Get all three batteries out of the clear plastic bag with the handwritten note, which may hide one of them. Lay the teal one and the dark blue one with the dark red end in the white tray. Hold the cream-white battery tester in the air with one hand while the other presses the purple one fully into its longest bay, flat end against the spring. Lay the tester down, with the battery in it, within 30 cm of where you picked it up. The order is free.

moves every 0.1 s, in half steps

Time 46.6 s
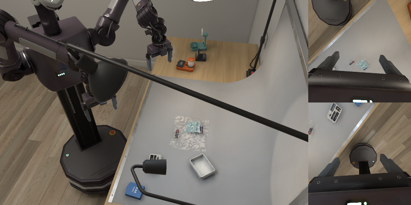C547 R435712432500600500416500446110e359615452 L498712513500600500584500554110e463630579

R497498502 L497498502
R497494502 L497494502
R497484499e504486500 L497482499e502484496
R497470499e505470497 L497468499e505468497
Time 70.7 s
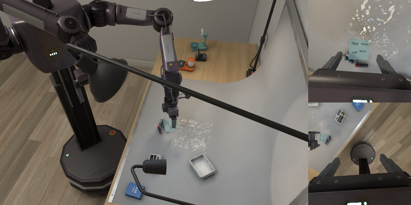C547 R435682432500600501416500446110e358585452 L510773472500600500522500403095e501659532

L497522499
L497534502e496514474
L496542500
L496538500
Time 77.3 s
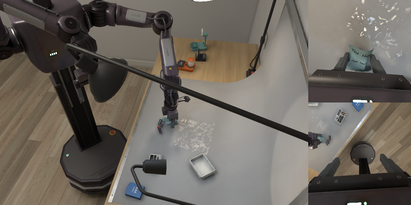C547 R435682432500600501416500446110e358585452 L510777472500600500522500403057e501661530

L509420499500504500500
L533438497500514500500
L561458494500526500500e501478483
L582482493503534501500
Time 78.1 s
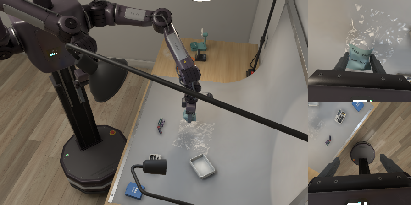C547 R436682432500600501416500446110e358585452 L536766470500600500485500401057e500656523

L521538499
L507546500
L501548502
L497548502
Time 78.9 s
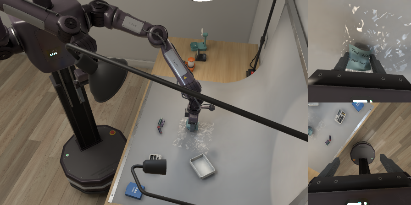C547 R435682432500600500416500446110e358585452 L539785469500600500483500401057e495670513

hold
hold
hold
hold
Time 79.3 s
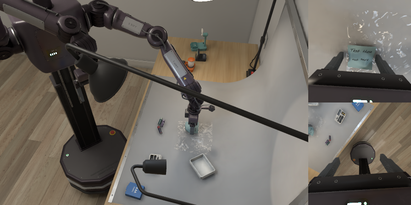C547 R435682432500600500416500446110e358585452 L539785469500600500483500401094e495670512

hold
hold
hold
hold
L497484502
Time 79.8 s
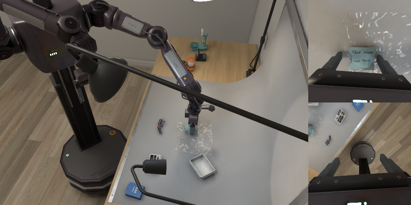C547 R435682432500600501416500446110e358585452 L539785470500600500483500401095e495670512

L497470502
L497450502
L494434501499502498460
L487428501499502498460
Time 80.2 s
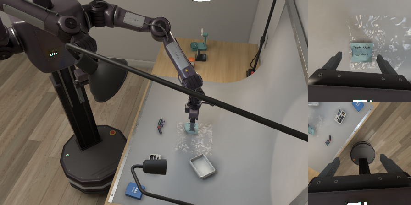C547 R435682432500600501416500446110e358585452 L539773469501600500482500402095e498663518

L478430502497506499460e515454533
L461436498491524496460e515450552
L443444494483544491460
L429446494478554487500
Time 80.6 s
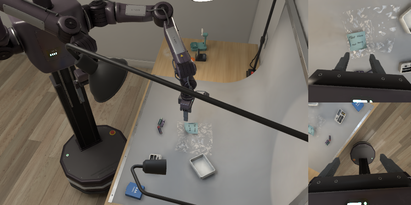C547 R435682432499600501416500446110e358585452 L530760468504599490459492409055e502652532

L418446491475556485500
L412444490475558482500e493496590
L412444490478558478500e489504583
L415444490480556475500
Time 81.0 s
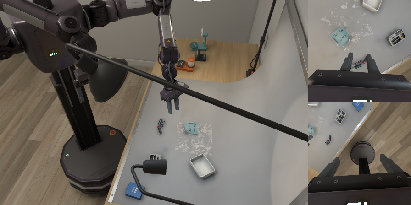C547 R435682433500600501416500446110e358585452 L512748466511594469423488437036e500650553

L418446491482554474500
L427452490484546477500
L440462494486536480500
L457474495491526485500
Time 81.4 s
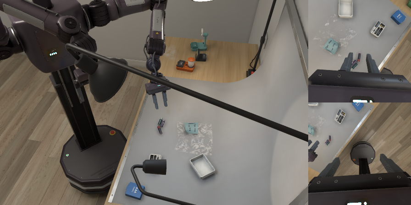C547 R435682432500600501416500446110e359585452 L497738464515588454406498466036e496651565

L473482498494516490500
hold
hold
L497498499500500500500
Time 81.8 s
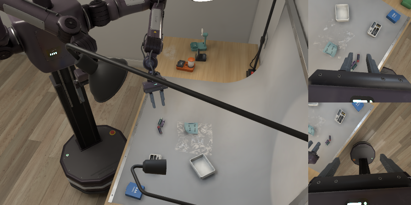C547 R435682432500600501416500446110e359585452 L495737464515587452404500470036e495651568

hold
L496498500
R496506500e504510500 L496506500e502506496
R497518502e504522500 L497518502e502518496
R497532502e504536500 L498530501e501532497
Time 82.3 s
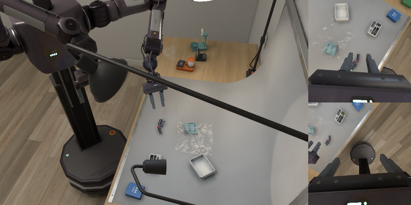C547 R435684432500600500416500446110e359587452 L495739464515587452404501470036e495653567

R496542500e506544499 L498540501e502540496
R496550500e507548496 L498550501e503544493
R498552501e509548495 L497550499e503544493
R497544502e506544499 L497544502e502542496
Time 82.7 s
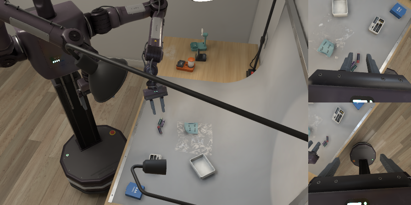C547 R435695432500600501416500446110e359597451 L495750464515587452404500471036e496662567

R496538500e504542500 L498538501e501540497
R496536500e504542500 L498536501e501540497
R496538500e504542500 L497536502e501540497
R498536501e504542500 L497536499e501538497
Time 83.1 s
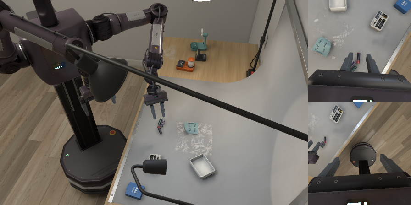C547 R435704432500600501416500446110e359606451 L495759464515587452404500470036e496671567

R498538501e504542500 L497536499e502540496
R496540500e504542500 L498538501e501540497
R496538500e503542498 L497538502e501540497
R497534502e503542498 L497534502e501538497
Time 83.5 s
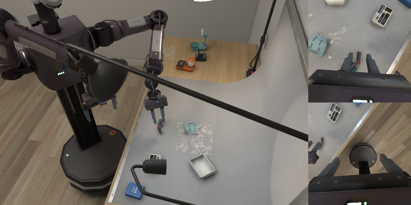C547 R435713432500600500416500446110e359615451 L495768464515587452404500470036e496680567

R497528502e501540502 L498528501e500538500
R497516502e502528503 L497514499e500528500
hold
R497498499
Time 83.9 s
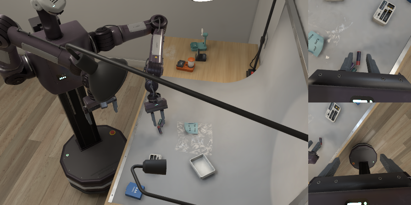C547 R435717433499600500416500446110e358620452 L495772464515587452404500470036e495686568

L498500501
hold
hold
L498510501500500500494
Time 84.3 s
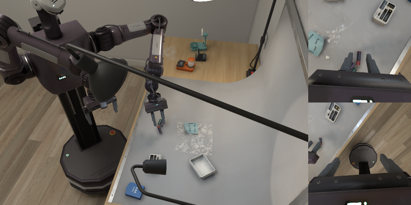C547 R435717432500600501416500446110e359620452 L495772464515587452404500470036e495686567

L498522501
L500534500
L500542500
L500538500
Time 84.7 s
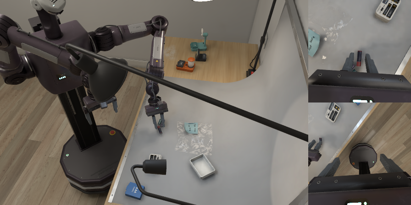C547 R435717432500600500416500446110e359620452 L495779464515587452404500470030e497687565

L498530501
L497522502
L498518501
hold
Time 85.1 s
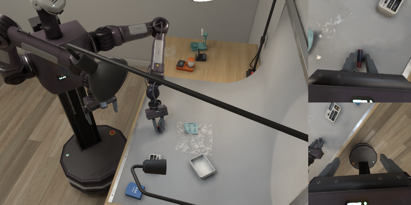C547 R435717432500600500416500446110e359620452 L496785464515587452404500470030e497688562

hold
L497500499500500500470
hold
hold
hold
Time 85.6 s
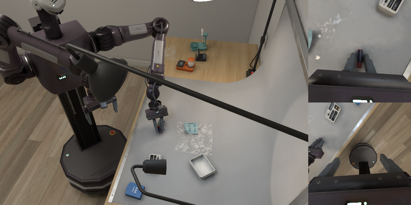C547 R435717432500600500416500446110e359620452 L495786464515587452404500471017e497688562

L498498501
hold
hold
hold
hold
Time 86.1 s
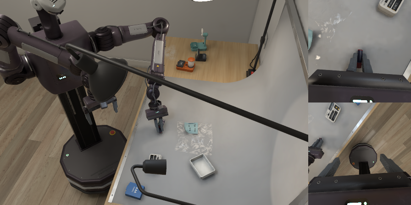C547 R435717432500600501416500446110e359620452 L496786464515587452404500470013e497688562

L498486501
L498468501
R497498502 L497442499
L503426493
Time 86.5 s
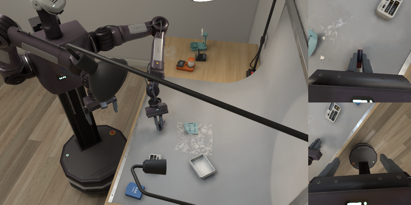C547 R435717432500600501416500446110e359620452 L496779464515587452404500470013e496687565

L520430472500498500500
L539448444500496500500
L557474419500494500500
L569494405500492500500
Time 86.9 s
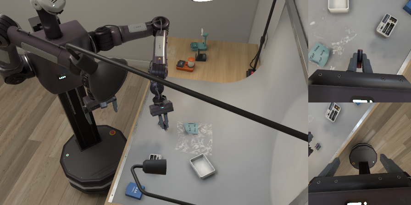C547 R435717433500600500416500446110e359620452 L504768453516587453405500468013e499684556

L573502400500492500500
L574502402500492500500e509490390
L574502402499494498500
L574500402498494497500
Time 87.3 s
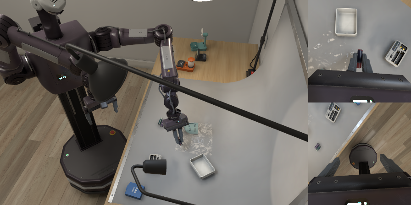C547 R435717432500600500416500446110e359620452 L522769430518587454407499462013e502682533

L574504402499492498500
L574504402499492498500
L565504414499494498500
L555504428499494498500
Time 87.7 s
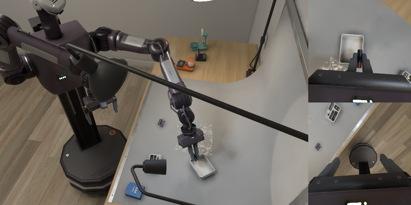C547 R435717432500600500416500446110e358620452 L538770409520587455409499458013e496686507

L540500450
L523498472
L510496489
L501496497499498498500
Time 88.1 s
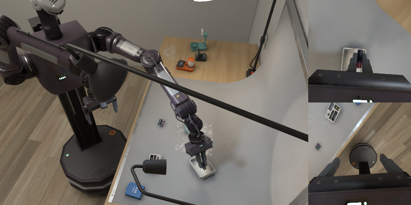C547 R435717432500600500416500446110e358620452 L544771401521587455410499456013e487690493

hold
hold
hold
hold
L496498505
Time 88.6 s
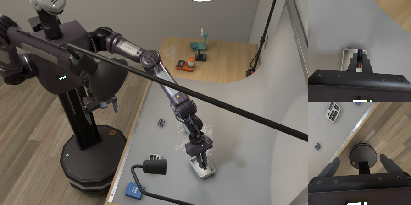C547 R435717432500600501416500446110e358620452 L544771401522586455410500455013e487690493

L494498506
L494496506
hold
hold
hold
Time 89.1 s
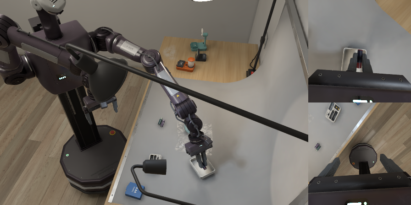C547 R435717432500600500416500446110e358620452 L544771401522586455410500455013e488690494

L497508502
L498520504
L498534504
L499542503
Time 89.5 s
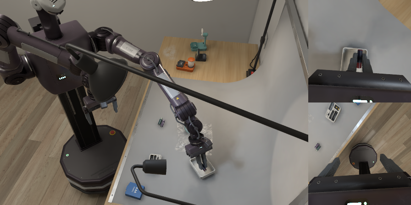C547 R435717432500600500416500446110e358620452 L545775401522587455410500455013e486693492

L499538503e471536471
L496528505e475532478
L496520505e478528478
L494516506502500499510e477522481
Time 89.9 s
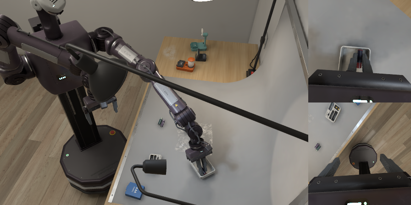C547 R435717432500600500416500446110e358620452 L545783401522587455410500456013e482699488

L493506504502502499508
hold
hold
hold
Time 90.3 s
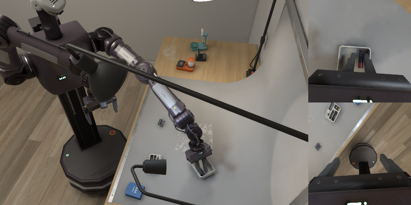C547 R435717432500600500416500446110e358620452 L545784400522587455410500456023e480701486

hold
hold
hold
hold
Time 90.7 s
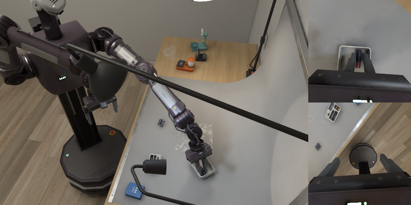C547 R435717432500600500416500446110e358620452 L545784401522587455410500456021e480701486

hold
L493496509
hold
hold
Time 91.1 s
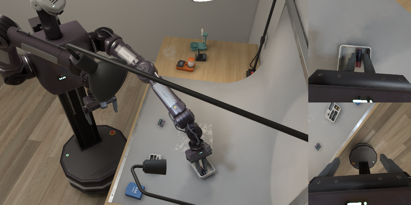C547 R435717432500600501416500446110e358620452 L545784401522587455410500456021e481700487

hold
hold
L493484504
L494468506
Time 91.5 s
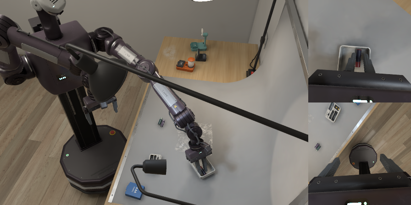C547 R435717432500600501416500446110e358620452 L545782401522587455410500456021e482699488

L493446509
L490432511
L481432530500506500500
L468446552503512501500
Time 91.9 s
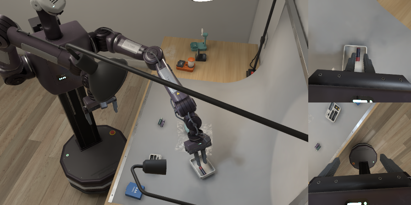C547 R435717432500600501416500446110e358620452 L543769405521587455409501459021e491688498

L458472574503518501500
L451494585503522501500
L448504592503522501500
L448506592501524502500
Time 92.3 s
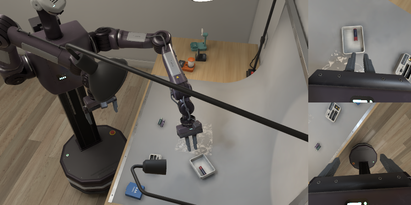C547 R435717433499600501416500446110e358620452 L532767424514587453404501474021e500682521

L448508592502524503500e512490591
L448508592504524502500
L447506590501524502500
L449506591500522500500
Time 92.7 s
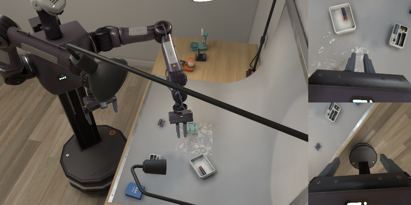C547 R435717432500600501416500446110e358620452 L521769444505588452400500491021e501681543

L451506593501522502500
L451506593501524502500
L449506591500524500500
L448506589498524501500
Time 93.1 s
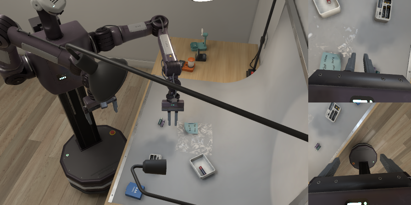C547 R435717432500600501416500446110e358620452 L511770464496588452400501509021e497685564

L449504591498524501500
L451504590498522501500
L453504582498520501500
L460502570498518501500
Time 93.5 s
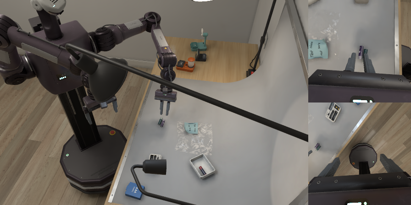C547 R435717433500600501416500446110e358620452 L500771483488587452403501525021e487690582

L471502550498512501500
L481502530500508500500
L489500513
hold
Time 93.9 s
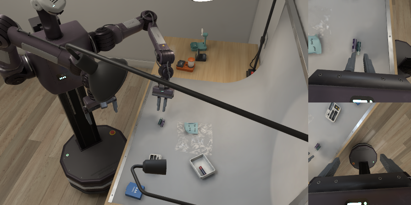C547 R435717432500600501416500446110e359620452 L497772488485587452405501530021e481690589

hold
hold
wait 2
L501498497
L502500496
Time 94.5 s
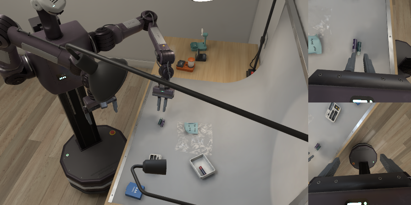C547 R435717432500600500416500446110e358620452 L498772488485587452405500530021e482690588

hold
hold
hold
L498510501
L498524501500502500500e509504488
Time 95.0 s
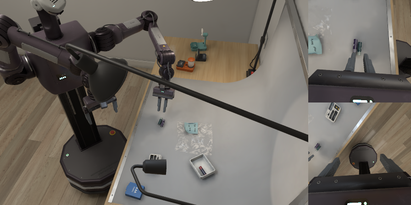C547 R435717432500600500416500446110e358620452 L498773488485587452405500530021e482690588

L498536501e512504486
L500542500
L498540504
L498528501
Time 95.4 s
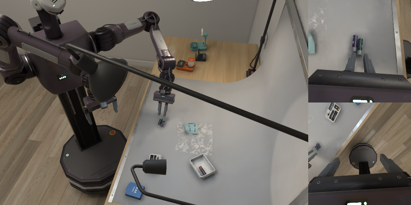C547 R435717432499600501416500446110e359620452 L498782488485587452405500531021e484690585

L495520496
L494512490
L493506488
L493500485
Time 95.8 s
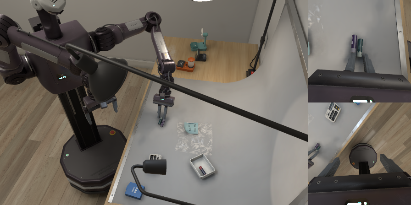C547 R435717432500600500416500446110e359620452 L497786486485587452405500531021e487690582

L493498485
L492498484
hold
L496498498
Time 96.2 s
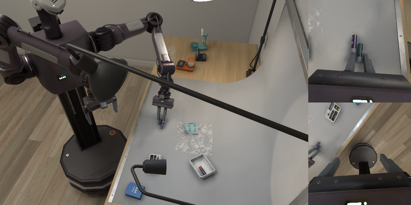C547 R435717432500600501416500446110e359620452 L497786483485587452405500531021e488689580

L498498501500500500480
hold
L497498499
L497498499
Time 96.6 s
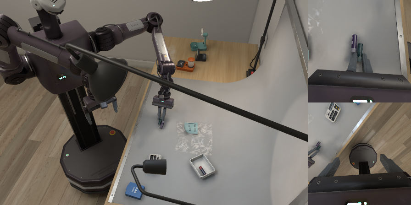C547 R435717432500600500416500446110e359620452 L497786483485587453405500531013e489689580

hold
hold
L498486501
L498470501
L498448501
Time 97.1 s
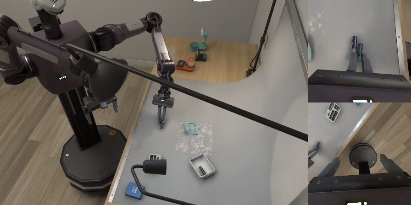C547 R435717432500600501416500446110e359620452 L497783483485587452405500531013e488689581

L501432497
L511432479500494500500
L525444457503488501500
L544468429503480501500
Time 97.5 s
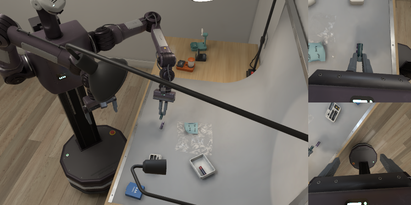C547 R435717433500600500416500446110e359620452 L500769478487587452404500526013e488689580

L558488410504472500500
L563500402503468498500
L564502401501468497500
L564502404499468498500
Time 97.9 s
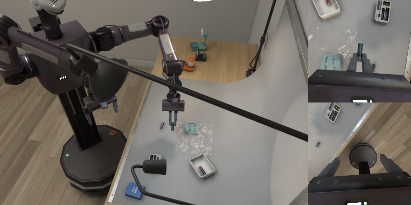C547 R435717432499600501416500446110e359620452 L514769457497588453400499504013e498684560

L564500404499466498500
L564502401499468498500e515492389
L564504401499468498500e506492385
L565502403498468497500
